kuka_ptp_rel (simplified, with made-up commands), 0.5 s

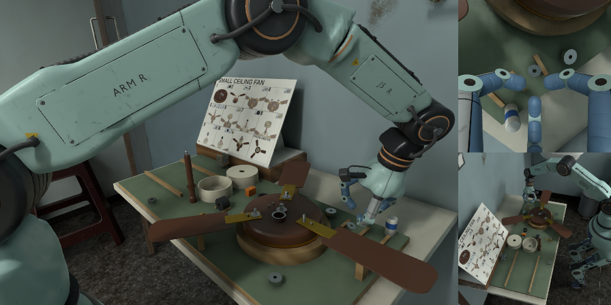R joints 33 53 66 27 64 -65, 523 -261 819, 6 35 -93, 95 27 16, 26, tips 0 -21 133, 19 10 133, -18 10 133. Torso joints 239. Base. Camera -77 -395 1198, 72 60 -35, 62 -78 -8

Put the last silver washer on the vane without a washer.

PTP_REL {A1 -0.17, A2 0.98, A3 -0.31, A4 0.63, A5 -0.12, A6 -0.58}
GRIP(26.1)
